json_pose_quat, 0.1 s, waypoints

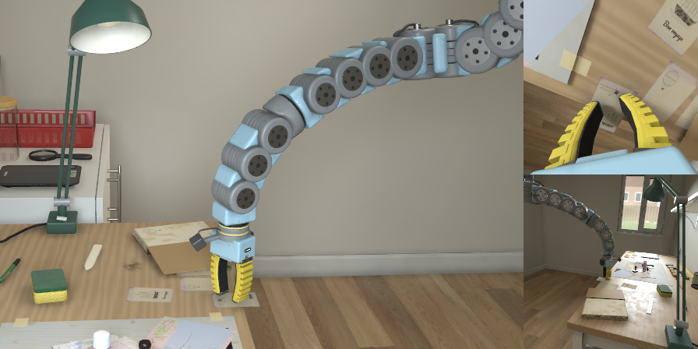R 703 52 13, 0 0 -100, 65 -76 1, 31. Base. Camera 904 1543 741, -16 -94 -30, -99 15 5
{"arm": {"position": [0.703, 0.052, 0.013], "rotation": [0.003, 0.937, 0.349, 0.001], "gripper": 0.031}, "base": [0.000, 0.000, 0.000]}

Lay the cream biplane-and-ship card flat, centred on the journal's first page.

{"arm": {"position": [0.703, 0.054, 0.021], "rotation": [0.003, 0.937, 0.349, 0.000], "gripper": 0.030}}
